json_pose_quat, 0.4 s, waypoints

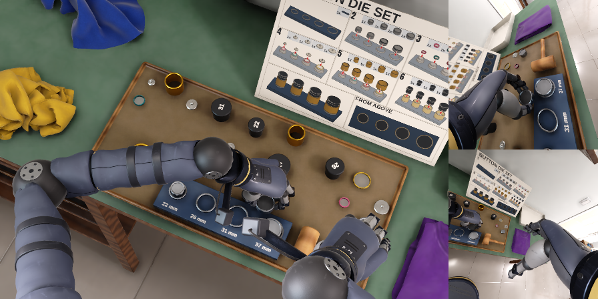R 433 5 396, 0 0 -100, 100 0 0, 96, tips 15 -12 123, 21 106 124, 4 106 125, -13 107 122, -28 104 102. L 536 194 60, 0 0 -100, -67 74 0, 31, tips 15 -23 124, 24 -69 126, 6 -69 125, -10 -40 59, -21 -40 53. Camera 147 -38 1321, 31 27 -91, 65 -76 0
{"right": {"position": [0.433, 0.005, 0.396], "rotation": [0.000, -0.707, -0.707, 0.000], "gripper": 0.096, "thumb": [0.015, -0.012, 0.123], "index": [0.021, 0.106, 0.124], "middle": [0.004, 0.106, 0.125], "ring": [-0.013, 0.107, 0.122], "little": [-0.028, 0.104, 0.102]}, "left": {"position": [0.536, 0.194, 0.060], "rotation": [0.001, -0.358, 0.934, 0.002], "gripper": 0.031, "thumb": [0.015, -0.023, 0.124], "index": [0.024, -0.069, 0.126], "middle": [0.006, -0.069, 0.125], "ring": [-0.010, -0.040, 0.059], "little": [-0.021, -0.040, 0.053]}}

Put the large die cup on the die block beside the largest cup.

{"left": {"position": [0.486, 0.225, 0.054], "rotation": [-0.003, -0.342, 0.940, 0.001], "gripper": 0.016, "thumb": [0.017, -0.043, 0.119], "index": [0.022, -0.057, 0.122], "middle": [0.005, -0.060, 0.122], "ring": [-0.010, -0.042, 0.057], "little": [-0.021, -0.040, 0.052]}}
